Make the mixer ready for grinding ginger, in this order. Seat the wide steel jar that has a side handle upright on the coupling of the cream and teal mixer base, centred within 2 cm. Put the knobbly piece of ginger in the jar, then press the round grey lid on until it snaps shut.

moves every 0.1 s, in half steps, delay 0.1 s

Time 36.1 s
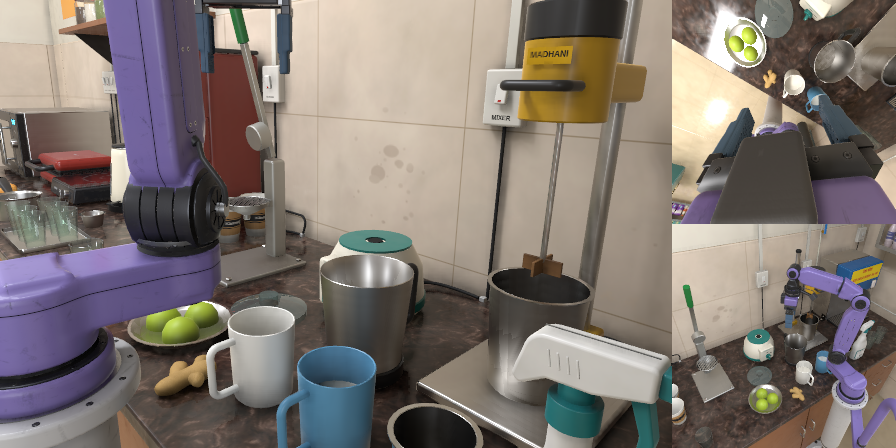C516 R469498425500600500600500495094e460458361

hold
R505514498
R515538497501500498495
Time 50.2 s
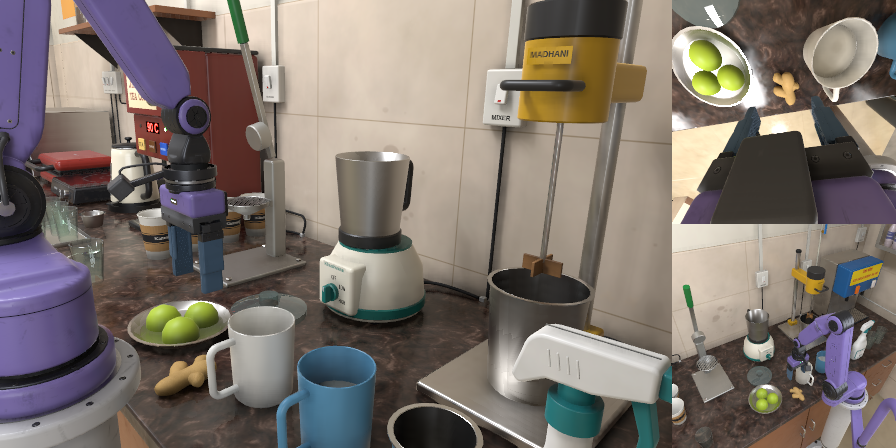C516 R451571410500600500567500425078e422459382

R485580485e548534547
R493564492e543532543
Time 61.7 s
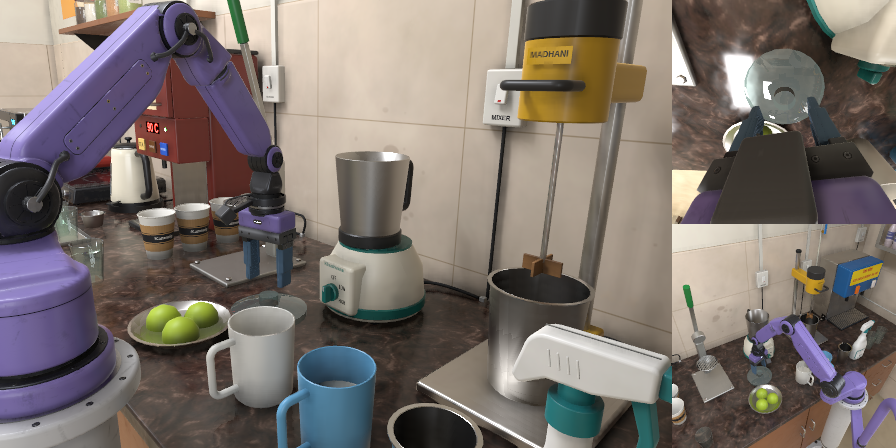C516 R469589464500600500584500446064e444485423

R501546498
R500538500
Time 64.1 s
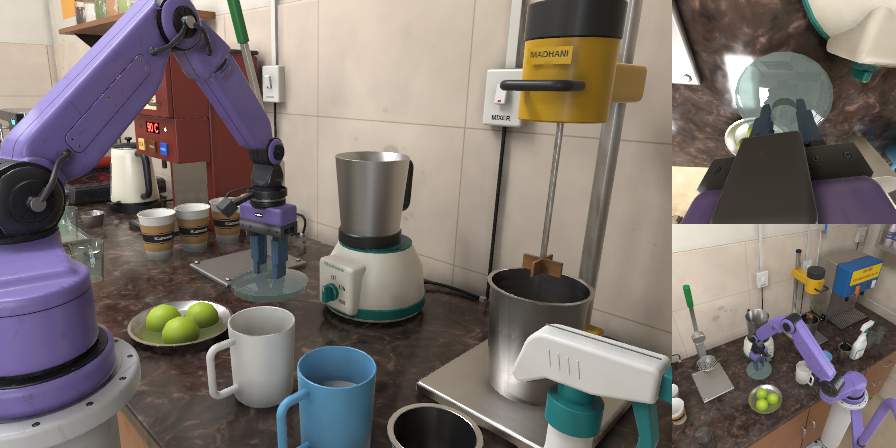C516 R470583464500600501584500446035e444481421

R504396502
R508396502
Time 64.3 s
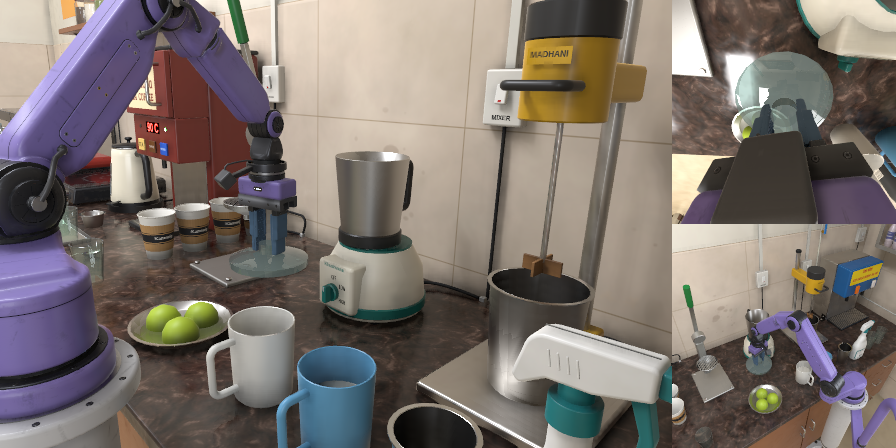C516 R470572464500600501584500446035e441476416

R510396503
R512396502
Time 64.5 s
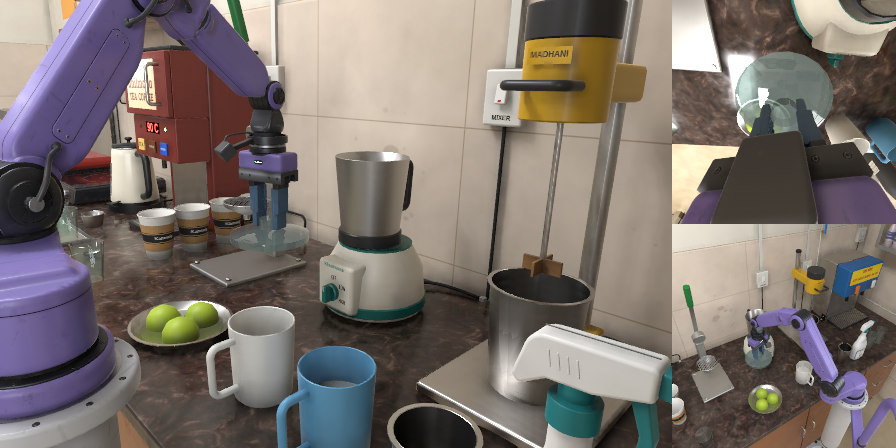C516 R471560464500600501584500446035e439473413

R512396504
R514398503
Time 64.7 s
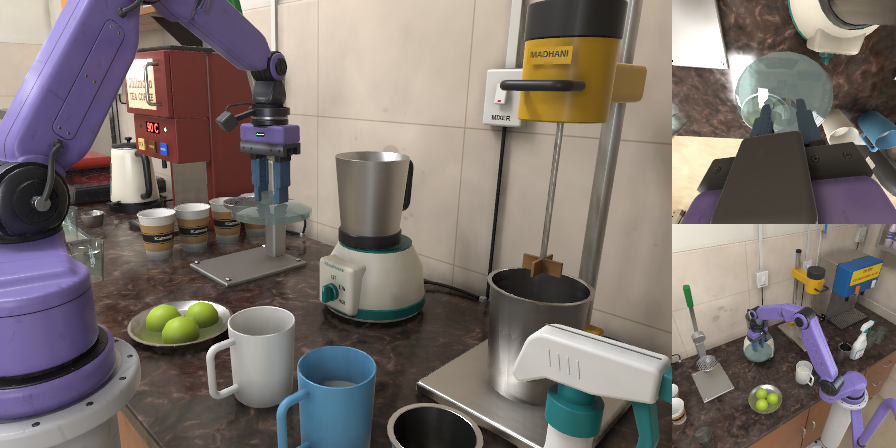C516 R472548464500600501584500446035e438470410

R522402505
R536408510
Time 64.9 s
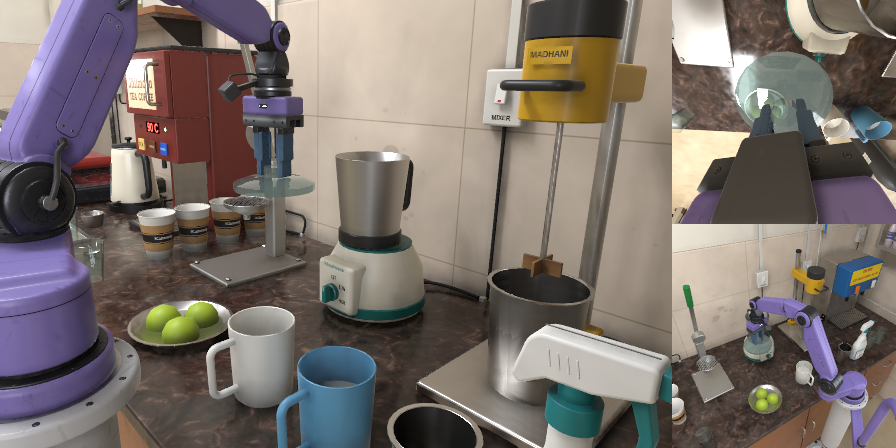C516 R473537465500600501584500446035e438468408

R561430516
R586458522
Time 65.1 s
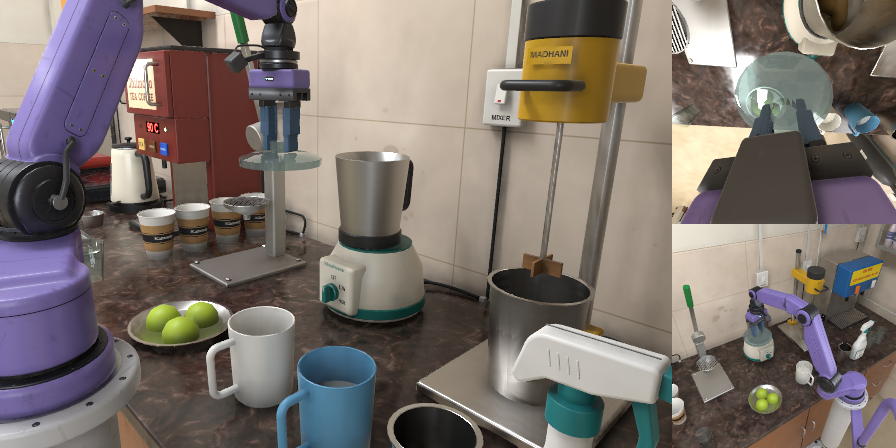C516 R477526466500600500584500446035e440468409

R598484524
R602498526
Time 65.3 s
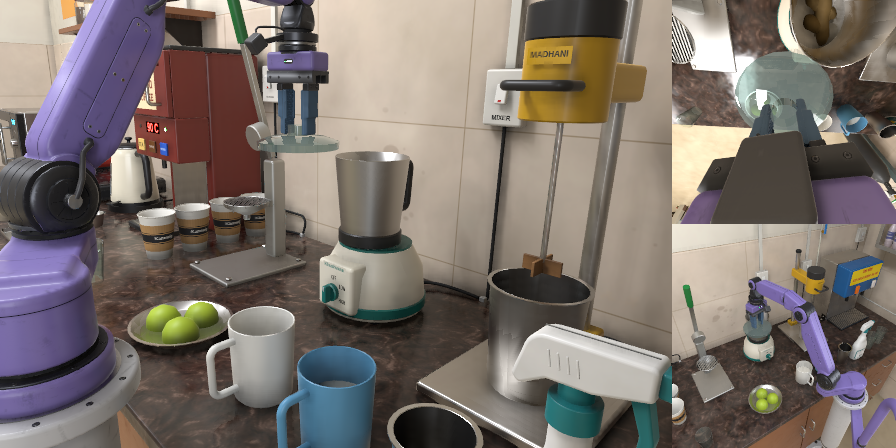C516 R486521468500600500584500446035e448470413

R600504525
R590504522e582558543
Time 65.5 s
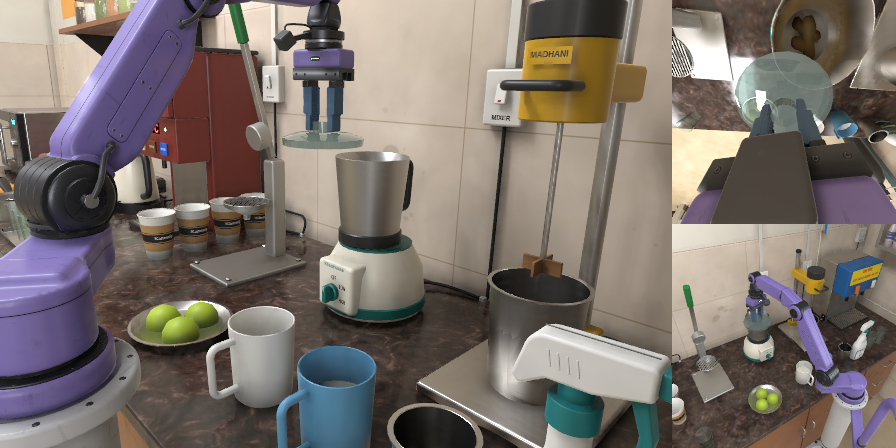C516 R497521471500600500584500446035e457475417

R572504517e568552533
R553504514
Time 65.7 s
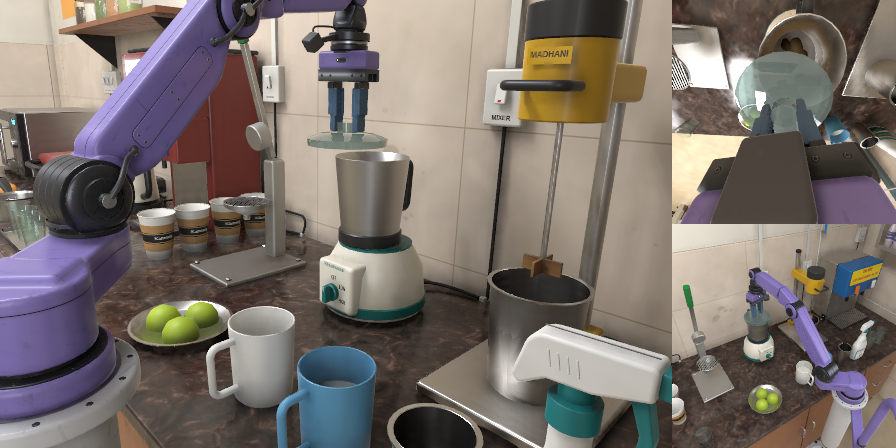C516 R507521473500600500584500446035e466481422

R536502510
R522502505
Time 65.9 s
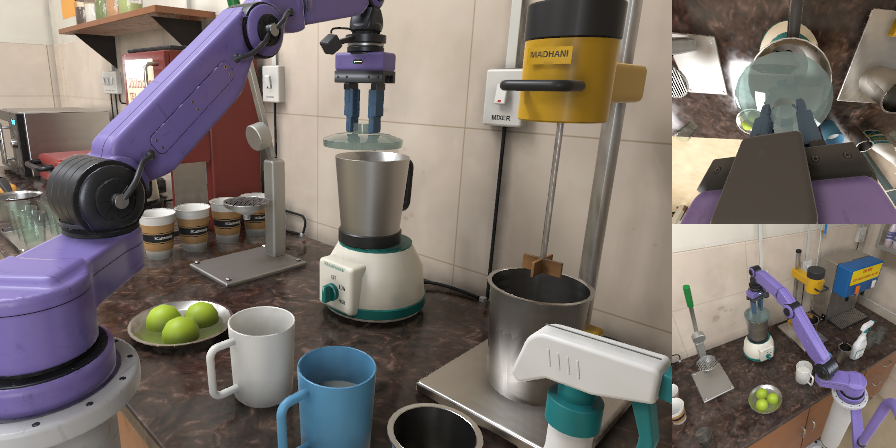C516 R513521474500600500584500446035e473486425

R512500504
hold
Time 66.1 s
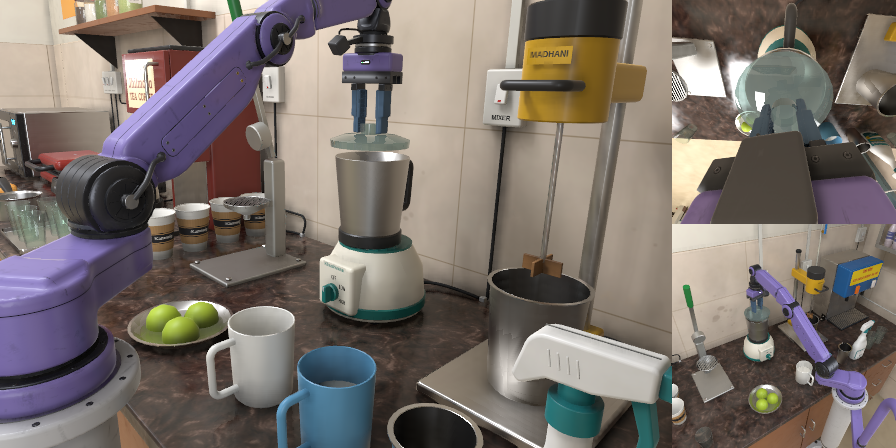C516 R516522475500600500584500446035e475487426

R502500501
hold
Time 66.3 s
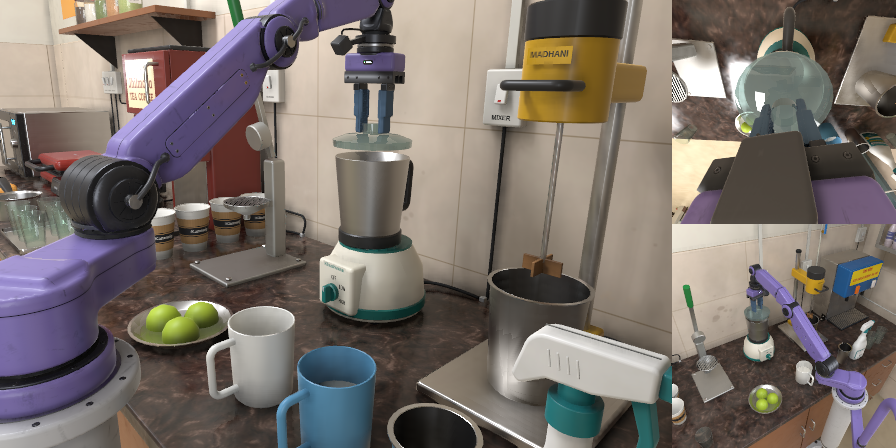C516 R516522475500600500584500446035e476488426

R500500500
hold
R500502500
R500508500
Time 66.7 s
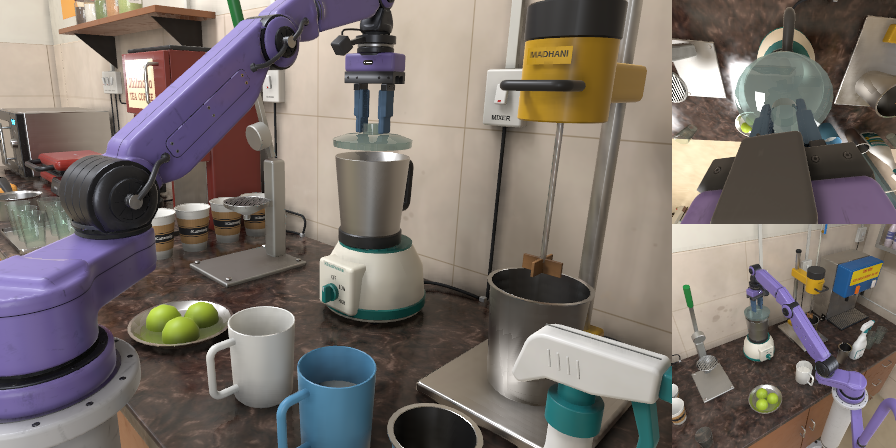C516 R516522475500600500584500446035e476488426

R498516499
R498518499
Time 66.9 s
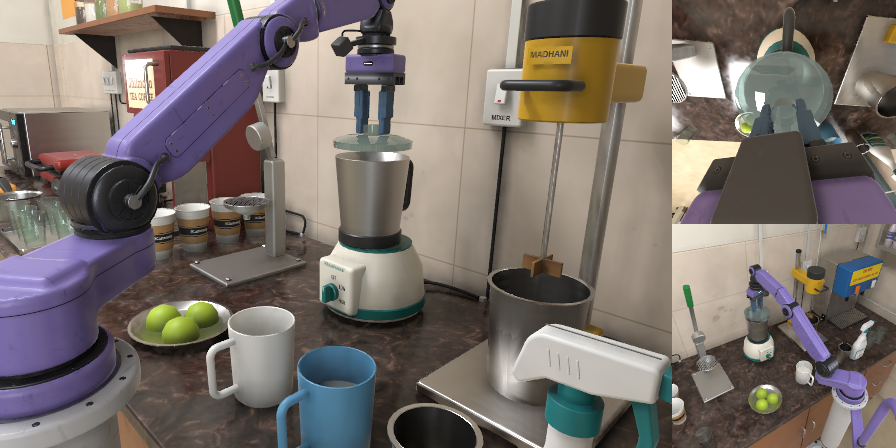C516 R516522475500600500584500446035e476488426

R500516500
R502514501
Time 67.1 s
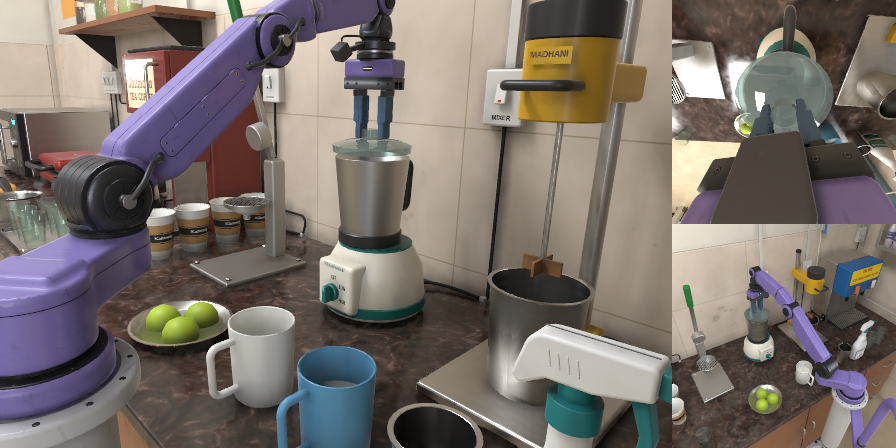C516 R516525475500600500584500446035e475487425

R500514500
R500516500
